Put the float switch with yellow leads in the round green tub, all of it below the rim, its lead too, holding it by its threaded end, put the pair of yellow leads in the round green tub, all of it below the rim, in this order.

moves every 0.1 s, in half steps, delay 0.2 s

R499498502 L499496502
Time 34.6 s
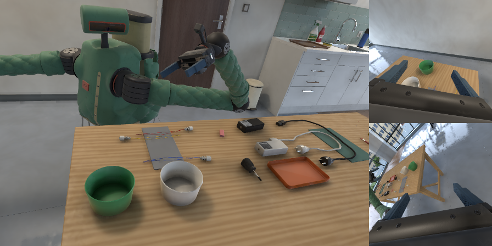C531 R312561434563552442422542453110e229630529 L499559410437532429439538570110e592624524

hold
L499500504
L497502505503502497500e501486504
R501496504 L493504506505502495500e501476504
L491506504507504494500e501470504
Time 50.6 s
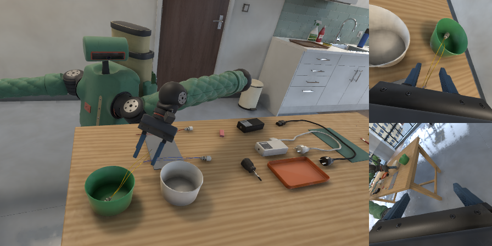C531 R312594434563552442422542453110e229662529 L485618378471576442404476516046e580589507

L500498502500500500460
L500498502500500500460
L499496502500500500460
L499496502500500500480
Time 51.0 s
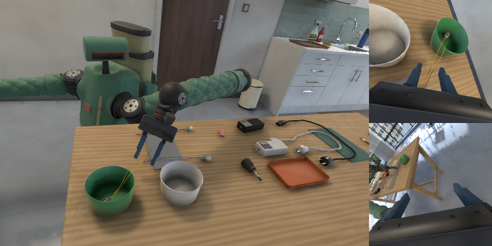C531 R312594435563552442422542453110e229662529 L485618378471576442404476516031e580589508

hold
hold
hold
hold
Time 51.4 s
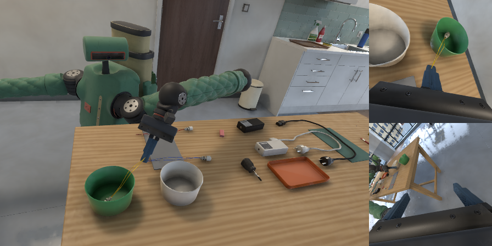C531 R312594435563552442422542453110e229662529 L485618378471576442404476516000e580589508

hold
L498492500500494500500e498496484
L494488499501488498500e497492476
L492484500505480497500e491484463
L487480499509472496500e489478451
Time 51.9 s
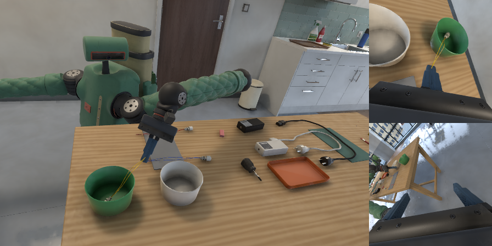C531 R312594435563552442422542453110e229662529 L485618378472576442404476515000e580589507

L485474497511468495500e483468444
L485476497511466495500e471450453
L485476497509464496500e467446454
L485478497510464498500e467454446
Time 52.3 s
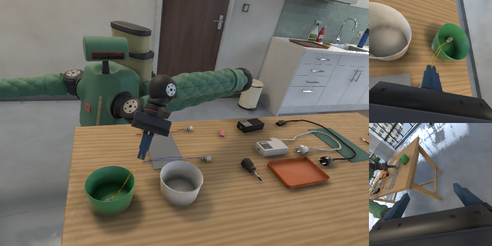C531 R312594434563552442422542453110e229662529 L482614377485580443403478495000e578585499

L485486495512464499500e462450449
L486494493512464499500e465458445
L484494491510464500500e469470437
L484496491511464502500e463462445
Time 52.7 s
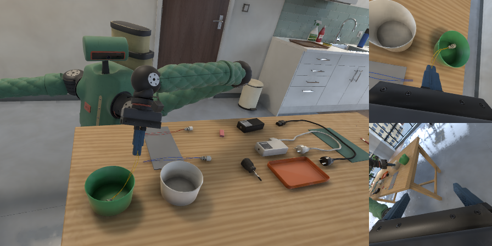C531 R312594435563552442422542453110e229662529 L479611376501585448407481468000e571575491

L484498493511464502500e458456452
L484496493511464502500e466472440
L486498493511464502500e464474443
L488500491511464502500e453460458
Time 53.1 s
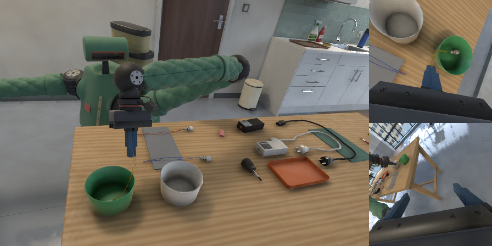C531 R312594434563552442422542453110e229662529 L476611374513589457419485443000e564567481

L486498491511464502500e453462458
L485496489509464504500e470490441
L489498486510464506500e473492445
L490500484510464506500e461476458
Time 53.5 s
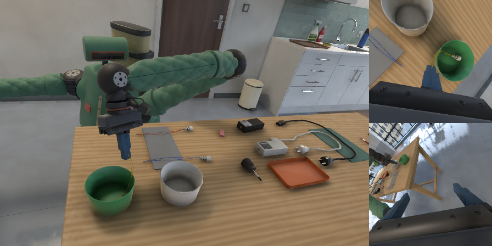C531 R312594435563552442422542453110e229662529 L473611372522592469437489423000e556561472

L486496485507464504500e452466468
L484496485507464504500e452466468
L486498485508464506500e462482462
L488500484508464506500e481508447
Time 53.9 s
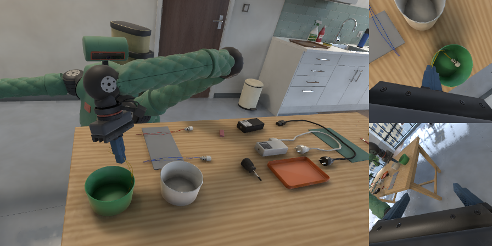C531 R312594434563552442422542453110e229662529 L470611368525595482461493408000e549557464

L490502484508464506500e481510447
L492504483508462506500e472494461
L492504483506462507500
L494508483506464507500
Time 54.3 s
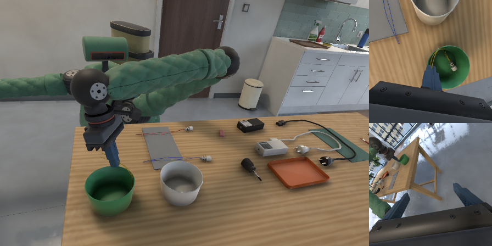C531 R312594434563552442422542453110e229662529 L468612364524597494486498401000e545557456

L496510482505464505500
L496514484503462505500
L493520489503462505500
L494524493503464505500
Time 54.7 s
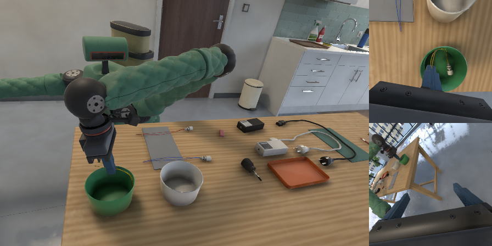C531 R312594435563552442422542453110e229662529 L466614360520598505514502401000e539554452

L495530495503464505500
L495534497503464505500e486502476
L495534497503468503500e486504476
L497528497502474501500e487502478
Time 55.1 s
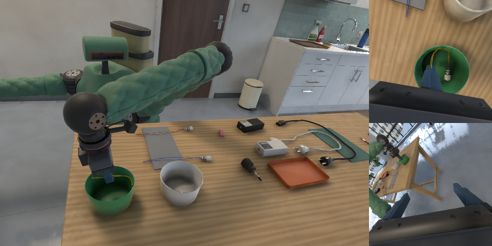C531 R312594435563552442422542453110e229662529 L465620358514598512540506408000e536552450

L496520501502482500500
L497510503500490500525
L499504502
hold
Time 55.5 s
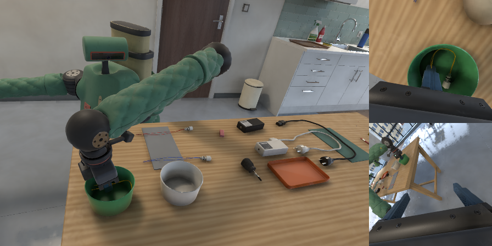C531 R312594434563552442422542453110e229662529 L464627357510598517557508418000e534552448

L500498502500500500500
hold
hold
L499486504
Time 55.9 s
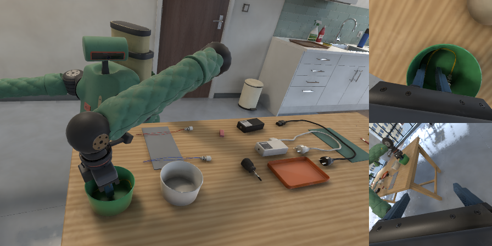C531 R312594435563552442422542453110e229662529 L464628357509598517558508419025e534552448

L499472504498500500500
L497454505494502501500
L495440505492504500503
L495432503486508501500
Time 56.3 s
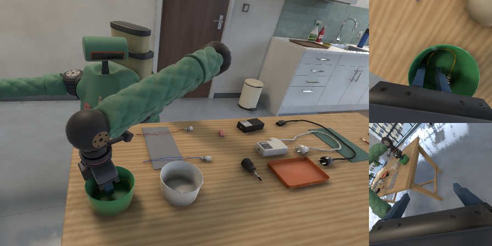C531 R312594434563552442422542453110e229662529 L464625357509598516558508419025e534552449

L498432500482510502504e505494519
L503436495476514502500
L504440491469518501512
L503442497467518499500
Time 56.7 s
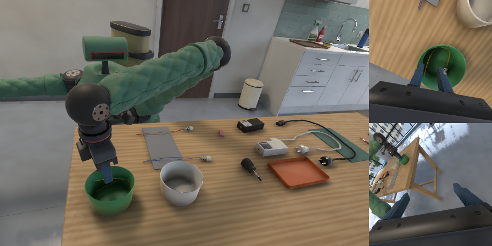C531 R312594435563552442422542453110e229662529 L463613357509599507554501416032e535549455

L505444505465518500516
L507450513467518498500e541520534
L508454519467516498516e557544517
L509456521467516498500e556544520
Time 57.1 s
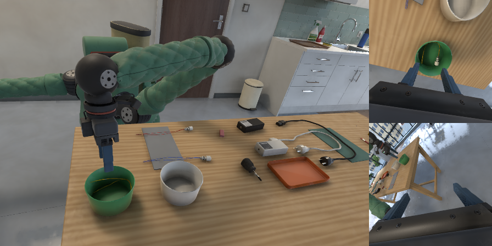C531 R312594435563552442422542453110e229662529 L464601356508598483543481412060e541549464

L509460521469514499504e539528528
L504468518477510499500e520512524
L501478512485506497500e509506512
L499488506e500500502
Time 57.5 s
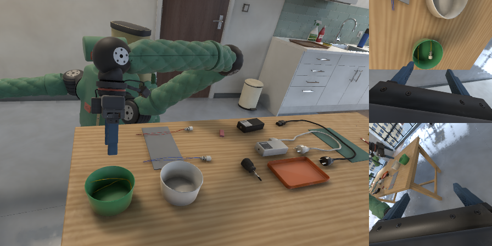C531 R312593434563552442422542453110e229662529 L467592360506591459532460415080e552557471

L501494504
hold
hold
hold
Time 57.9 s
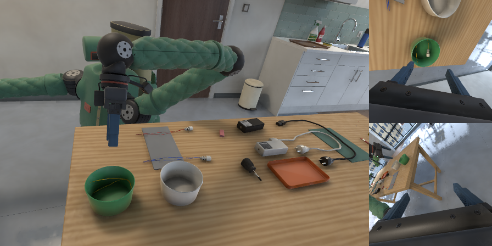C531 R312594434563552442422542453110e229662529 L467590361505588453530454417080e554558474

hold
L500496502
hold
hold
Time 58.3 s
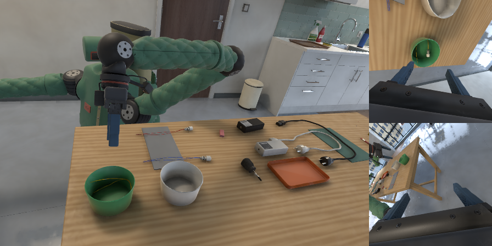C531 R312594435563552442422542453110e229662529 L467590361505588453530454417080e554558474

hold
hold
hold
hold
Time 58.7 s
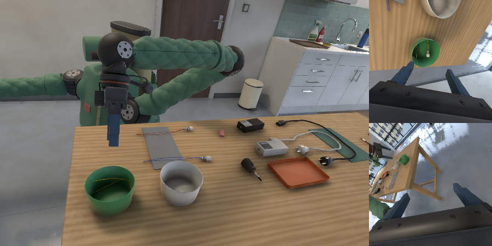C531 R312594435563552442422542453110e229662529 L467590361505588453530454416080e554558474

done
